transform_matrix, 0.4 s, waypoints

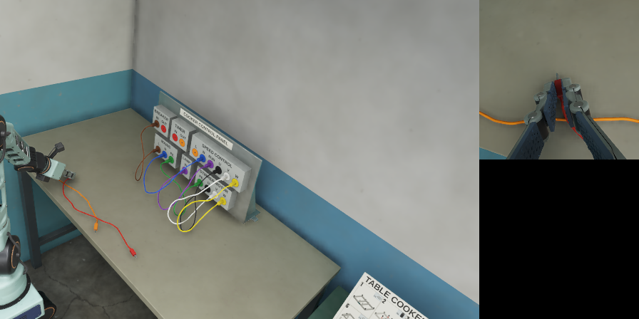R 405 311 27, 64 29 -71, 42 -91 1, 10. Base. Camera -176 -845 1072, 68 47 -57, 66 -72 20
matrix: 0.638 0.423 0.644 0.405 0.304 -0.906 0.294 0.311 0.708 0.008 -0.706 0.027; gripper: 0.010
base: 0.000 0.000 0.000

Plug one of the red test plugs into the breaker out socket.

matrix: 0.726 0.356 0.588 0.429 0.280 -0.934 0.220 0.295 0.628 0.004 -0.778 0.100; gripper: 0.000
